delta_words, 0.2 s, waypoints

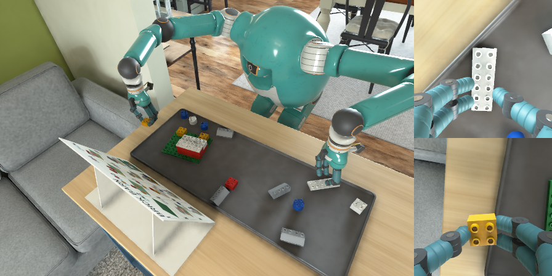R -302 702 786, 0 100 0, 90 0 -44, 25, tips 0 -22 145, 12 20 146, -12 21 145. L 315 724 492, 1 100 0, 11 0 -99, 20, tips 0 19 145, 12 -18 147, -12 -18 147. Base. Camera 775, -6 72 69, 100 8 0

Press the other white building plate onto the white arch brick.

R right 0 close 15t500531485i500474488m500477491 L left 3 down 7 tipaway 0 open 1t500500500i500500500m500500500 B500500500
